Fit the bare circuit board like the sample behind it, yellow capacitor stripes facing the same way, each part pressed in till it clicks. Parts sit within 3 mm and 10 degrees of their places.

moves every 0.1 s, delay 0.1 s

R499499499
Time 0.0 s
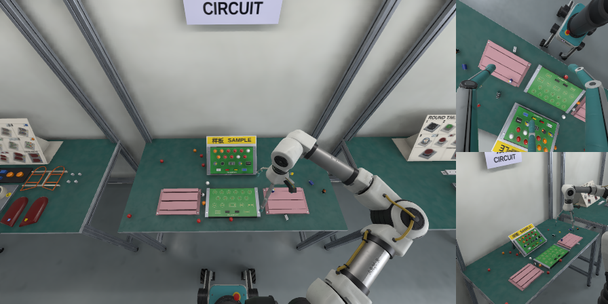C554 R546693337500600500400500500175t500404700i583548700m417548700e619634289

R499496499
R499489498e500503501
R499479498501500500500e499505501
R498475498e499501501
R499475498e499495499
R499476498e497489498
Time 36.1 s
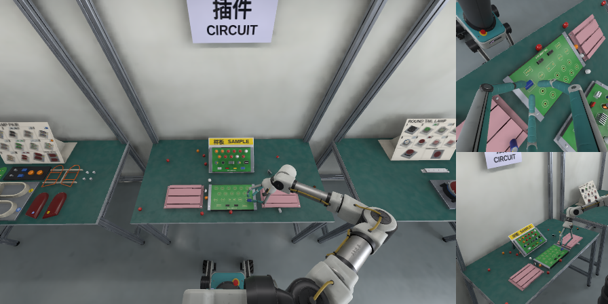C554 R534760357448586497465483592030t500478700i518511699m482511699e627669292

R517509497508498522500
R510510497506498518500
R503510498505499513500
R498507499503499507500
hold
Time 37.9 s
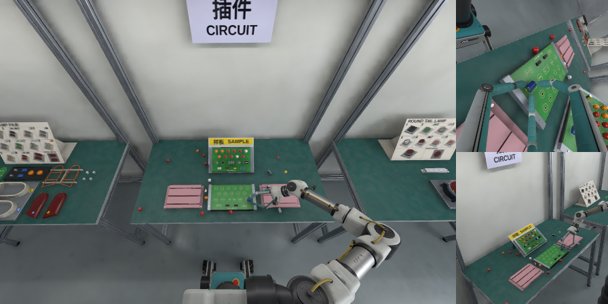C554 R534768357423564504473462588030t500478700i518511699m482511699e630678284

R493503499
hold
hold
Rt500498500
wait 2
Rt500503500i496498500m504498500
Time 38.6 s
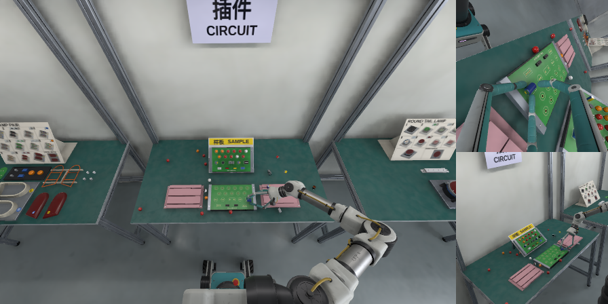C554 R532770357423564504473462588029t500480699i518511699m482511699e629678286

hold
Rt500503501i496498500m504498500
Rt500503500i496498500m504498500
Rt500504500i496498500m504498500
Rt500500501i496498500m500499500
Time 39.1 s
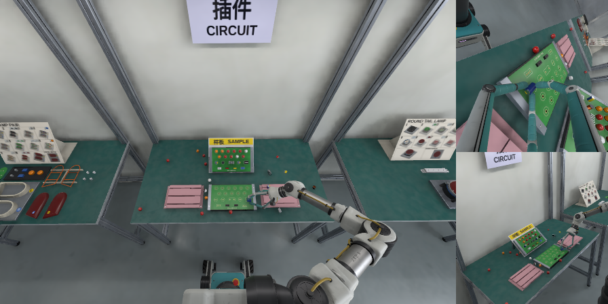C554 R531770357423564504473462588019t500483699i513508699m486509700e629678286

R499499499t500499500i496497500
Ri496497500m499499500
Ri500499500
Rt500506499i496497498m506496498
Rt500509497i492495496m510494496
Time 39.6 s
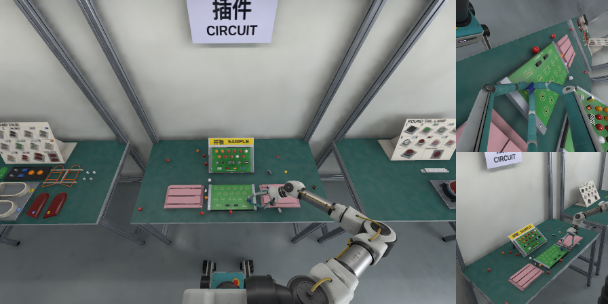C554 R532770357423564504473462588017t500483699i510506700m486509700e629678286

Ri491495496m510494496
Ri490495496
Rm508493497
hold
Rm508492497
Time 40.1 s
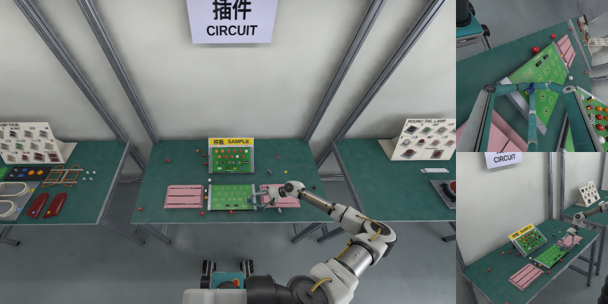C554 R532770357423564504473462588014t500485698i509505699m488509699e629678286

hold
hold
R499491499t500509498i489495496m510491496
R499484499500500498500t500510497i487494495m512491495
R496480499499501491500t500509498i491496497m511491496
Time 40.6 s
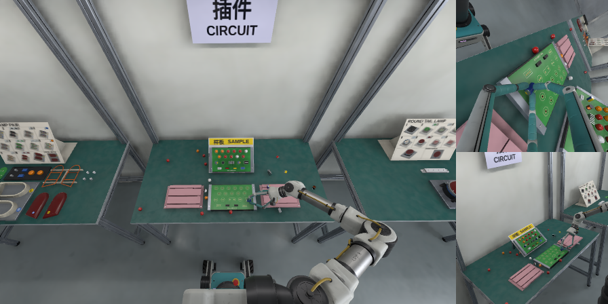C554 R532769357423564504473462588012t500485699i507504698m488508699e629678285

R493482499497501484500t500507498i496498498m509492496
R490485500496502479500i496498499
R488487501496502477500
R486489501496502477500
R486490502496502477500
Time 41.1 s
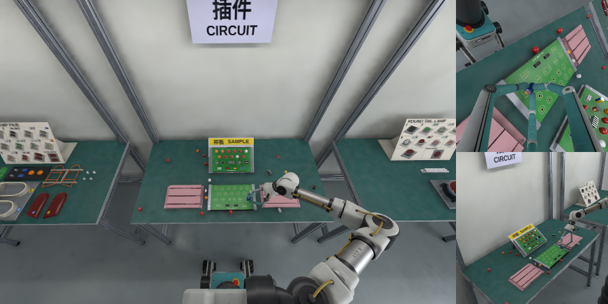C554 R530764357442582502466474590012t500485699i507504698m488508699e628671290

R485492502496502477500e476487536
R485492502496503477500
R484493502497503476500
R484493501497503476500
R484495501497502476500
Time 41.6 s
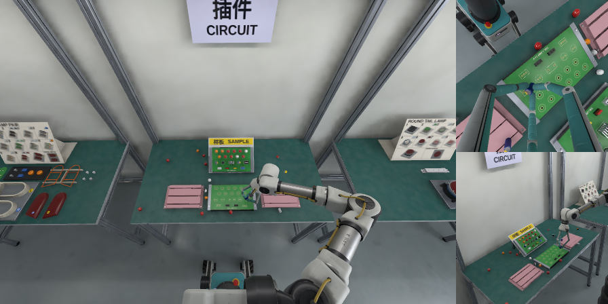C554 R526761358474597498463492593012t500485699i507504698m488508699e617665305

R484496501497502477500
R484497501498502477500
R483497501498502477500m509491496e446489535
R483497501498502476500
R483498501498503476500
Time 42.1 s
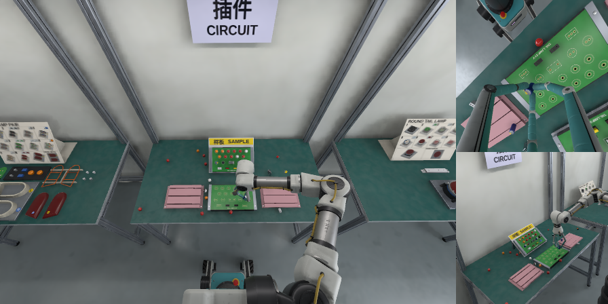C554 R522760358509599494467508594012t500485699i507504698m487508699e597662323

R483500502499503476500
R484501501499502477500
R484502501499502477500
R485504500499502477500
R487507500499502479500t500508498i497497499m509490496
